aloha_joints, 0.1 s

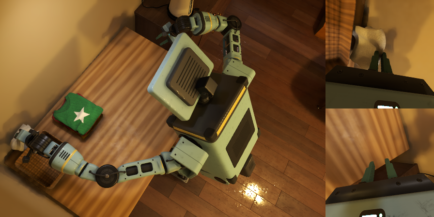R joints 120 66 -69 120 80 -78 -29, 543 -282 147, 49 20 -85, 87 -18 46, 30. L joints 125 54 -82 50 77 -43 99, 773 582 154, 79 14 -59, 59 10 80, 9. Torso joints 285. Base. Camera 123 558 1412, 13 -36 -92, -83 -55 10
[2.181, 0.937, -1.432, 0.876, 1.351, -0.756, 1.724, 0.08, 2.100, 1.159, -1.209, 2.092, 1.405, -1.357, -0.504, 0.28, 0.285, 0.000, 0.000, 0.000]

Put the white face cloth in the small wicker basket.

[2.162, 0.973, -1.426, 0.925, 1.357, -0.745, 1.720, 0.05, 2.100, 1.159, -1.209, 2.092, 1.405, -1.357, -0.505, 0.28, 0.285, 0.000, 0.000, 0.000]
